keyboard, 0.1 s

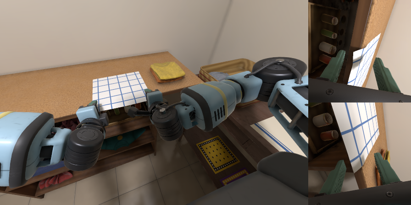R -26 331 364, -30 36 88, -12 -93 34, 54. L -223 333 296, -31 37 87, -12 -93 35, 53. Base. Head -19 45. Camera 1191, 0 70 71, 100 0 0

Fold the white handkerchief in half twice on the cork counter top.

R> x40 L> x40
